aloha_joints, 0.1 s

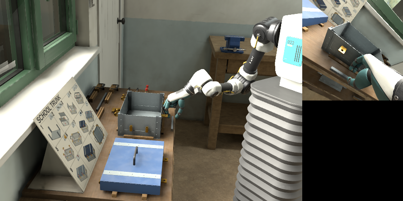R joints -15 24 122 -9 -77 53, 359 -381 75, 6 -5 -100, 76 -64 7, 21, tips 15 30 124, 24 67 125, 6 66 125, -10 40 66, -21 39 59. Torso joints 359. Base. Camera 1339 761 765, -55 -74 -38, -81 58 4
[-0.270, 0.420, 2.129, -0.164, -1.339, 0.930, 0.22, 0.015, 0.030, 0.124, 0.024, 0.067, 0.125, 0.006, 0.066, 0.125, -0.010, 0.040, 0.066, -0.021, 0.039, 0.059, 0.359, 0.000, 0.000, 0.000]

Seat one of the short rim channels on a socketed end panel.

[-0.278, 0.390, 2.077, -0.191, -1.278, 0.928, 0.09, 0.016, 0.043, 0.120, 0.023, 0.060, 0.123, 0.005, 0.060, 0.123, -0.010, 0.040, 0.064, -0.021, 0.039, 0.057, 0.359, 0.000, 0.000, 0.000]
